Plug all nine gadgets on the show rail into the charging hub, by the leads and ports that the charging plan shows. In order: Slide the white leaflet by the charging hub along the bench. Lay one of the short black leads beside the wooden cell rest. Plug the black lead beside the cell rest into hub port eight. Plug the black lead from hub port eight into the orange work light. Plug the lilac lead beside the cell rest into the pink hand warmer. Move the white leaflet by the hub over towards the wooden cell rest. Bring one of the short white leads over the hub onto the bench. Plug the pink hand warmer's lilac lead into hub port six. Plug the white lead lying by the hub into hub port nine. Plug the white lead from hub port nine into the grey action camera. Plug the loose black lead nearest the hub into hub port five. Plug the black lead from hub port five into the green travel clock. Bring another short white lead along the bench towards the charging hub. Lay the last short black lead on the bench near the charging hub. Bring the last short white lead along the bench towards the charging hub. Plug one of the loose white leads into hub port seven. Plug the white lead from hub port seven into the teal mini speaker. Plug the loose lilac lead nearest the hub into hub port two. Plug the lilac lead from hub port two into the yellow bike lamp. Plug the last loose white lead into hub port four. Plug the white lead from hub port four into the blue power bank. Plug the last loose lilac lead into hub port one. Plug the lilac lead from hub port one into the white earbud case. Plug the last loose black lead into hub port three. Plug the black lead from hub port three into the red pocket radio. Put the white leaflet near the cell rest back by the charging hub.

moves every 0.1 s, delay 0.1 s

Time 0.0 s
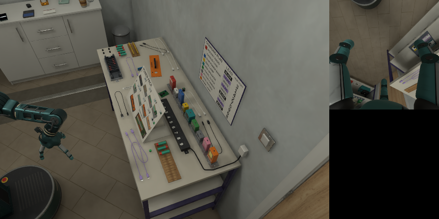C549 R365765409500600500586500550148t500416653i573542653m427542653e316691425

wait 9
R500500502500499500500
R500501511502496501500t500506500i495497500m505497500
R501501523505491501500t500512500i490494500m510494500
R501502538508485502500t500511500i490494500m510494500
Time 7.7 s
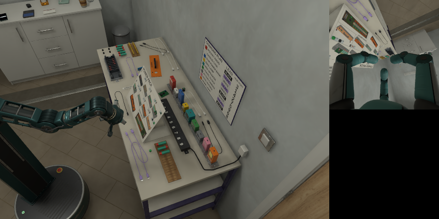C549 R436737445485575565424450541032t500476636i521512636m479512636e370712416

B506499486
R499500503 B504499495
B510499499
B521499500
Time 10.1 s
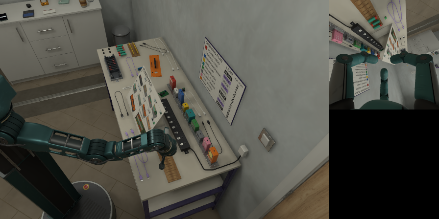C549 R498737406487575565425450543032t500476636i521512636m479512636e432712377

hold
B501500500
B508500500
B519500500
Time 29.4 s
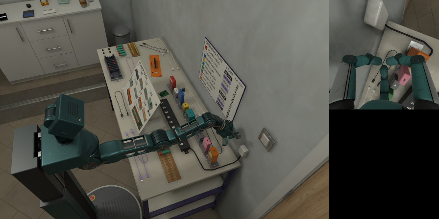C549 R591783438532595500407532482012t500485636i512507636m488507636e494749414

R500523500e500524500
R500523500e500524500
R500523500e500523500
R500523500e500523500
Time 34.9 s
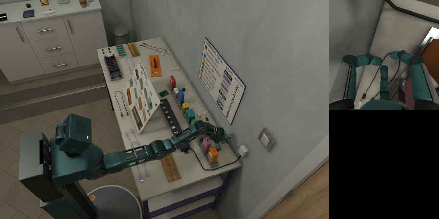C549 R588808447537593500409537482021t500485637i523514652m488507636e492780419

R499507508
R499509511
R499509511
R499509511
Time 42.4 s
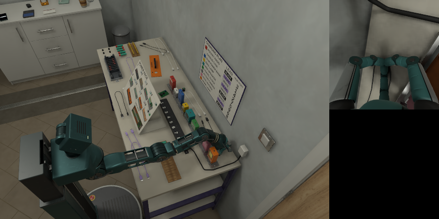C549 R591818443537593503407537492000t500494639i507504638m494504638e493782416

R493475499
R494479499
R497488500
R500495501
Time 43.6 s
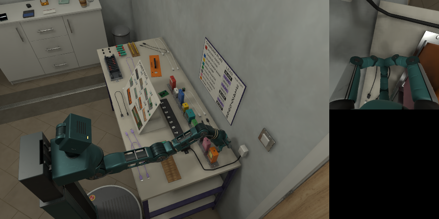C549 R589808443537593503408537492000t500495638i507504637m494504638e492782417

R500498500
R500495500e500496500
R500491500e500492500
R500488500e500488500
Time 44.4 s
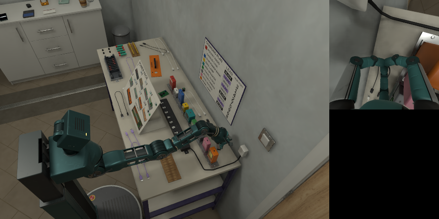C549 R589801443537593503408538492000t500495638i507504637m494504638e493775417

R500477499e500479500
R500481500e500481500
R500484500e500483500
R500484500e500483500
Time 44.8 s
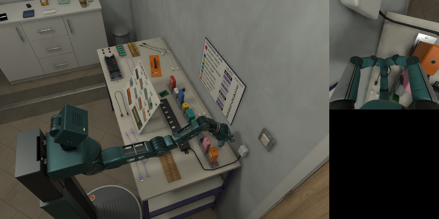C549 R589791442537593503408538492000t500495638i507504637m494504638e493766417

R500482500e500482500
R499483500e500483500
R499480500e500480500
R500478500e500478500
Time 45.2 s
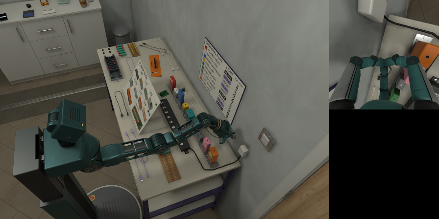C549 R589784442537593503408538492000t500495638i507504637m494504638e493759417

R500477500e500478500
R500479500e500479500
R500480500e500480500
R500481500e500481500
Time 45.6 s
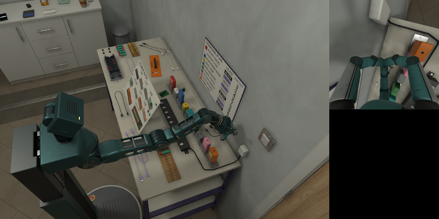C549 R589775443537593503408538492000t500495638i507504637m494504638e493750417

R500481500e500481500
R500482500e500481500
R500479500e500479500
R500479500e500479500
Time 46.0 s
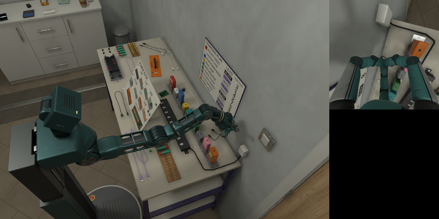C549 R589767443537593503408538492000t500495638i507504637m494504638e493742417

R500479500e500479500
R500480500e500480500
R500481500e500481500
R500481500e500481500
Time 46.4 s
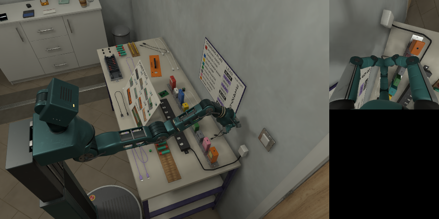C549 R589758443537593503408538492000t500495638i507504637m494504638e493733417

R500480500e500480500
R500480500e500480500
R499480500e500480500
R499479500e500479500
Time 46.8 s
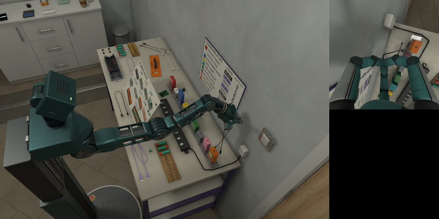C549 R589750443537593503408538492000t500495638i507504637m494504638e493725417

R500477500e500478500
R500480500e500480500
R500479500e500479500
R500479500e500478500
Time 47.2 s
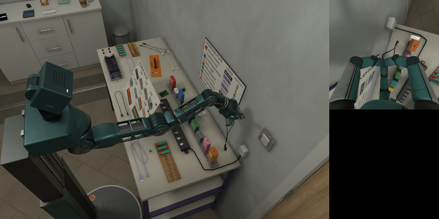C549 R589741443537593503408538492000t500495638i507504637m494504638e493716417

R500477500e500477500
R500478499e500478500
R500477500e500478500
R500479500e500479500
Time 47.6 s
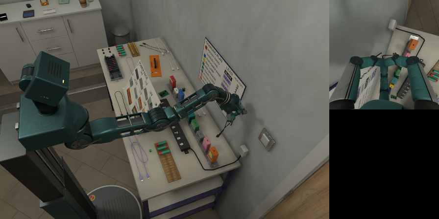C549 R589732443537593503408538492000t500495638i507504637m494504638e493707417

R500479500e500479500
R500479500e500479500
R500479500e500480500
R500481500e500482500
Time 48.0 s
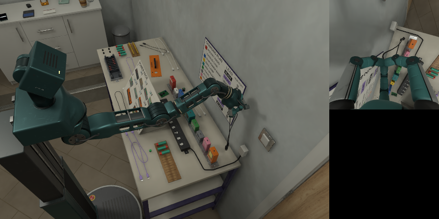C549 R589723443537593503408538492000t500495638i507504637m494504638e493698417

R500484500e500484500
R500487500e499486500
R500490500e499488500
R500494500e499492500
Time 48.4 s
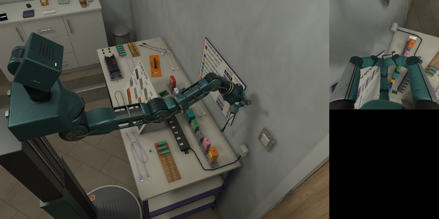C549 R589717443537593503408538492000t500495638i507504637m494504638e493691417

hold
hold
R500499500
hold
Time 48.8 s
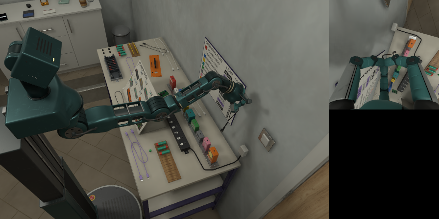C549 R589715443537593503408537492000t500495638i507504637m494504638e492689417

hold
R492498499499501503500
R483498497497502506500
R476499497496502509500
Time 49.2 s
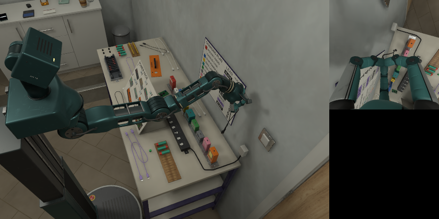C549 R588715442536593503407536492000t500495638i507504637m494504638e492689417

R474499497496502509500
R478499497497502508500
R484500498498501506500
R491500499499501504500
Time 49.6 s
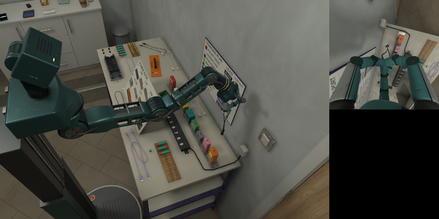C549 R578715441525597497403525494000t500495638i507504637m494504638e491692419

hold
hold
hold
R500499500
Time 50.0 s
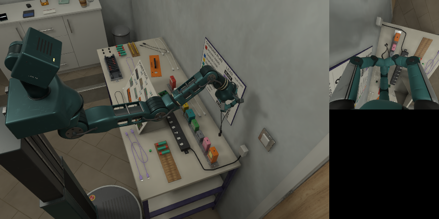C549 R575715441522597496403522494000t500495638i507504637m494504638e491692419

hold
hold
hold
hold
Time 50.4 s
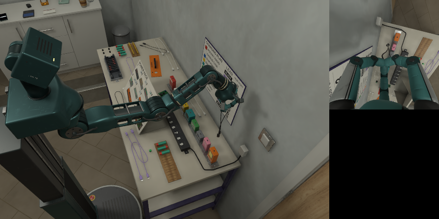C549 R575715441522597496403522494000t500495638i507504637m494504638e491692419

hold
hold
hold
hold
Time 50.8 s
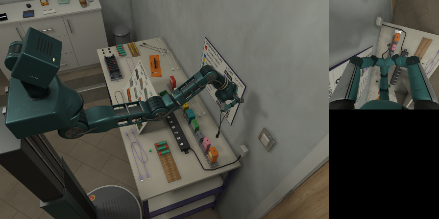C549 R576715441522597496403522494000t500495638i507504637m494504638e491692419

hold
hold
hold
hold
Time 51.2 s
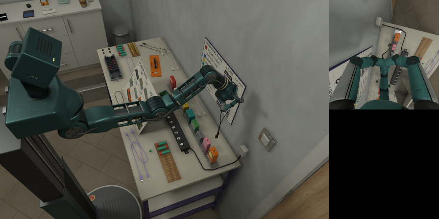C549 R576715441522597496403522494000t500495638i507504637m494504638e491692419

hold
hold
hold
hold
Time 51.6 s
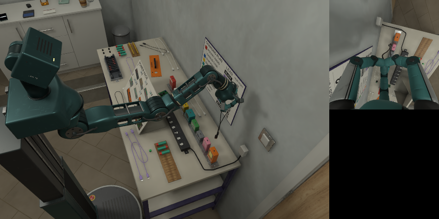C549 R575715441522597496403522494000t500495638i507504637m494504638e491692419

hold
hold
hold
hold
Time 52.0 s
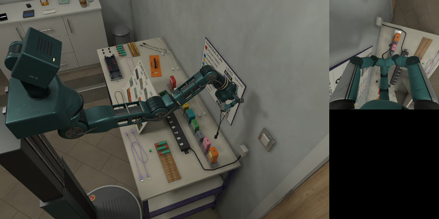C549 R576715441522597496403522494000t500495638i507504637m494504638e491692419

hold
hold
hold
hold
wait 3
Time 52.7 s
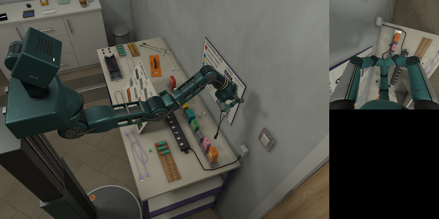C549 R575715441522597496403522494000t500495638i507504637m494504638e491692419

hold
hold
hold
hold
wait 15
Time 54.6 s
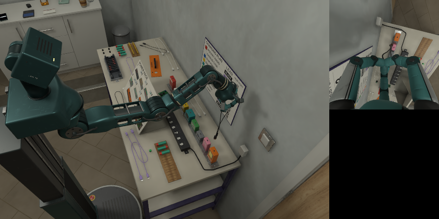C549 R575715441522597496403522494000t500495638i507504637m494504638e491692419

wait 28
R500501500
R500507500e500506500
R500516500e500515500
R500523500e500522500
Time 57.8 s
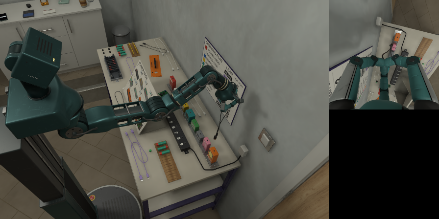C549 R576716441522597496403522494000t500495638i507504637m494504638e491692419

R500525500e500524500
R500522500e500522500
R500515500e501517500
hold
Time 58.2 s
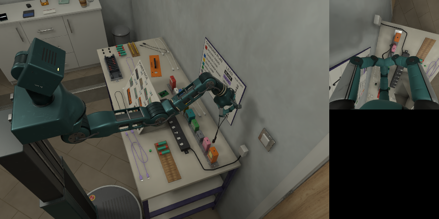C549 R576726441522597496403522494000t500495638i507504637m494504638e491702419

hold
hold
hold
hold
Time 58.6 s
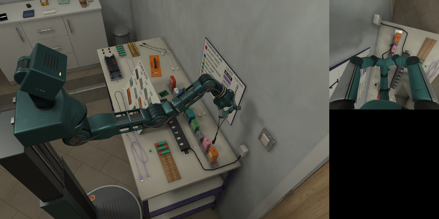C549 R576727441522597496403522494000t500495638i507504637m494504638e491704419

hold
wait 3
R498500499
R497500498499501500500
R493499497499503499500
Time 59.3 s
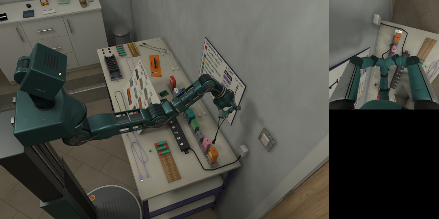C549 R575727441522597496403522494000t500495638i507504637m494504638e491704419

R489499496499504499500
R485499494499506499500
R481499492498508498500
R476499490498509497500
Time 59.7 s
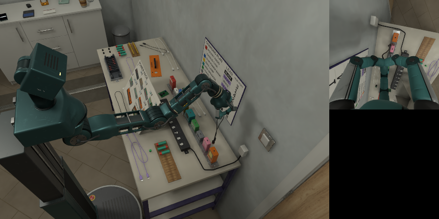C549 R571727439523597494403523500000t500495638i507504637m494504638e489709420

R472500488498511497500
R468500486498513497500
R464501484498514496500
R460501483499515495500
